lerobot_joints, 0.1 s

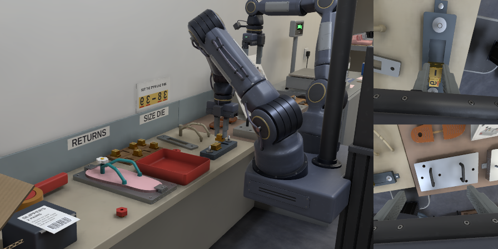R joints 18 13 13 79 -23 87 -5, 443 -365 1102, 0 0 -100, 0 -100 0, 110. L joints -20 53 26 98 -45 56 -13, 393 -64 869, 0 0 -100, -100 -9 0, 21. Torso joints 490. Camera -426 1311 1351, 56 -78 -27, -81 -59 4
{"right_j1.pos": 18.5, "right_j2.pos": 12.7, "right_j3.pos": 13.0, "right_j4.pos": 78.8, "right_j5.pos": -22.8, "right_j6.pos": 86.9, "right_j7.pos": -4.9, "right_grip.pos": 100, "left_j1.pos": -20.0, "left_j2.pos": 52.8, "left_j3.pos": 26.2, "left_j4.pos": 97.9, "left_j5.pos": -44.8, "left_j6.pos": 56.5, "left_j7.pos": -12.8, "left_grip.pos": 19, "t1.pos": 489.9}

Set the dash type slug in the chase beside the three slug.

{"right_j1.pos": 18.5, "right_j2.pos": 12.7, "right_j3.pos": 13.0, "right_j4.pos": 78.8, "right_j5.pos": -22.8, "right_j6.pos": 86.9, "right_j7.pos": -4.9, "right_grip.pos": 100, "left_j1.pos": -20.0, "left_j2.pos": 53.1, "left_j3.pos": 25.8, "left_j4.pos": 98.2, "left_j5.pos": -45.1, "left_j6.pos": 55.8, "left_j7.pos": -12.4, "left_grip.pos": 0, "t1.pos": 489.9}
